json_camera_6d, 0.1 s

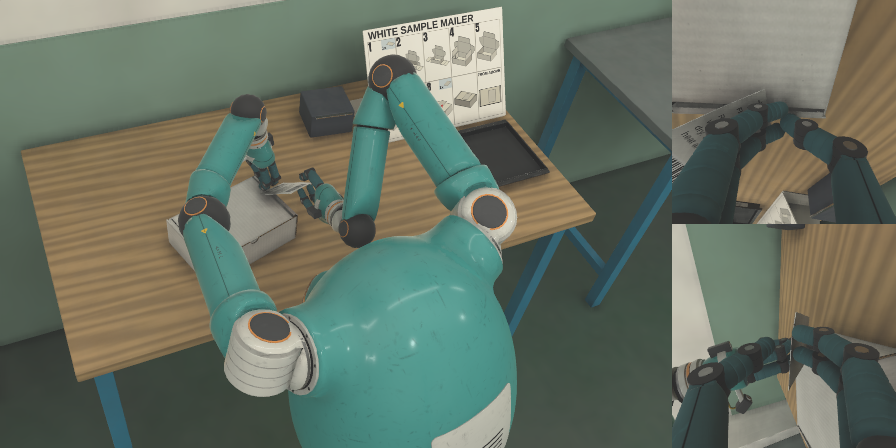R -68 -87 1631, -47 -42 77, 14 83 54, 16, tips 0 -17 145, 12 16 146, -12 16 147. L -167 -101 1706, 6 56 83, -64 -62 46, 0, tips 0 5 143, 12 -4 146, -12 -6 146. Base. Camera 2123, 10 -66 -75
{"right": {"position": [-0.068, -0.087, 1.631], "rotation": [0.872, -0.361, 0.332, 0.139, 0.831, 0.539], "gripper": 0.016, "thumb": [0.000, -0.017, 0.145], "index": [0.012, 0.016, 0.146], "middle": [-0.012, 0.016, 0.147]}, "left": {"position": [-0.167, -0.101, 1.706], "rotation": [-0.765, 0.559, -0.319, -0.641, -0.615, 0.459], "gripper": 0.000, "thumb": [0.000, 0.005, 0.143], "index": [0.012, -0.004, 0.146], "middle": [-0.012, -0.006, 0.146]}, "base": [0.000, 0.000, 0.000]}

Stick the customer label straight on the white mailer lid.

{"right": {"position": [-0.068, -0.086, 1.633], "rotation": [0.872, -0.361, 0.331, 0.139, 0.831, 0.538], "gripper": 0.016, "thumb": [0.000, -0.017, 0.145], "index": [0.012, 0.016, 0.147], "middle": [-0.012, 0.016, 0.146]}, "left": {"position": [-0.167, -0.101, 1.706], "rotation": [-0.765, 0.559, -0.319, -0.641, -0.615, 0.460], "gripper": 0.000, "thumb": [0.000, 0.004, 0.144], "index": [0.012, -0.005, 0.146], "middle": [-0.012, -0.007, 0.146]}, "base": [0.000, 0.000, 0.000]}
